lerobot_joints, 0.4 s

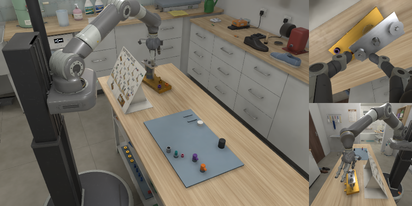R joints -43 59 11 61 -30 71 -40, 531 535 180, 0 1 -100, 27 96 1, 37, tips 0 -31 176, 30 125 157, 0 29 178, -30 122 159. Torso joints 880. Base. Camera 268 -1061 936, 14 81 -57, 99 -17 0
{"j1.pos": -43.2, "j2.pos": 58.5, "j3.pos": 10.6, "j4.pos": 61.5, "j5.pos": -29.9, "j6.pos": 71.1, "j7.pos": -40.4, "grip.pos": 24, "thumb_x.pos": 0.0, "thumb_y.pos": -31.1, "thumb_z.pos": 175.8, "index_x.pos": 30.3, "index_y.pos": 124.5, "index_z.pos": 156.8, "middle_x.pos": 0.0, "middle_y.pos": 29.3, "middle_z.pos": 178.3, "ring_x.pos": -30.3, "ring_y.pos": 122.4, "ring_z.pos": 159.1, "t1.pos": 880.2, "forward.pos": 0.0, "left.pos": 0.0, "turn_left.pos": 0.0}

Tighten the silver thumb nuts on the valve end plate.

{"j1.pos": -43.3, "j2.pos": 59.3, "j3.pos": 10.3, "j4.pos": 61.1, "j5.pos": -29.6, "j6.pos": 70.7, "j7.pos": -39.3, "grip.pos": 15, "thumb_x.pos": 0.0, "thumb_y.pos": -23.7, "thumb_z.pos": 175.8, "index_x.pos": 30.3, "index_y.pos": 124.6, "index_z.pos": 156.7, "middle_x.pos": 0.0, "middle_y.pos": 21.2, "middle_z.pos": 178.4, "ring_x.pos": -30.3, "ring_y.pos": 124.9, "ring_z.pos": 156.8, "t1.pos": 880.1, "forward.pos": -0.1, "left.pos": 0.0, "turn_left.pos": 0.0}
